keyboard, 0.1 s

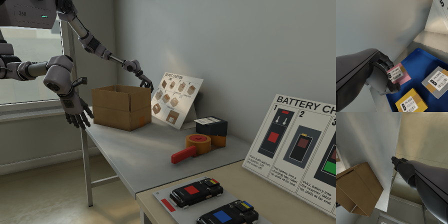R -364 242 1023, 1 14 99, 9 99 -14, 30, tips 56 104 74, 30 143 97, 5 154 102, -20 144 97, -44 122 85. L -164 336 1785, -9 99 -8, -97 -10 -21, 41, tips 15 -16 124, 23 -72 126, 5 -72 125, -11 -40 60, -27 -37 55. Base. Camera 434, 0 26 96, 100 -1 0

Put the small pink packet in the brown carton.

L> a2 r5 s18 i1 e4 x15
